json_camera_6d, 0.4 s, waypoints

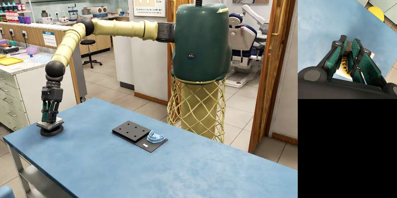R -466 91 1102, -13 99 1, -93 -12 33, 14. Camera 611, -4 -91 -42
{"arm": {"position": [-0.466, 0.091, 1.102], "rotation": [-0.333, -0.037, -0.942, -0.934, -0.123, 0.335], "gripper": 0.014}}

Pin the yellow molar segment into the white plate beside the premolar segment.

{"arm": {"position": [-0.467, 0.095, 1.103], "rotation": [-0.331, -0.032, -0.943, -0.934, -0.129, 0.332], "gripper": 0.028}}
